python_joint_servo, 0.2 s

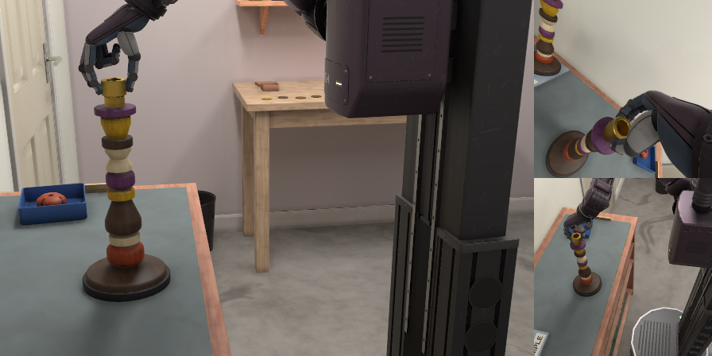R joints 132 12 -119 112 -95 66 -76, 473 30 1191, -1 0 -100, 99 -10 -1, 28, tips 11 17 104, 21 58 106, 5 58 105, -9 34 53, -18 33 48. Torso joints 771. Base. Camera 477 1033 1359, -22 -93 -30, -97 23 0
arm.servo_j([2.296, 0.216, -2.077, 1.947, -1.663, 1.145, -1.331])
arm.gripper.move(0.028)
arm.move_thumb(0.011, 0.017, 0.104)
arm.move_index(0.021, 0.058, 0.106)
arm.move_middle(0.005, 0.058, 0.105)
arm.move_ring(-0.009, 0.034, 0.053)
arm.move_little(-0.018, 0.033, 0.048)
torso.move(0.771)
base.move(0.000, 0.000, 0.000)

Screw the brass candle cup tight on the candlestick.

arm.servo_j([2.350, 0.026, -2.150, 1.791, -1.416, 1.305, -1.017])
arm.gripper.move(0.013)
arm.move_thumb(0.015, 0.041, 0.098)
arm.move_index(0.018, 0.044, 0.102)
arm.move_middle(0.004, 0.046, 0.101)
arm.move_ring(-0.009, 0.034, 0.051)
arm.move_little(-0.017, 0.033, 0.047)
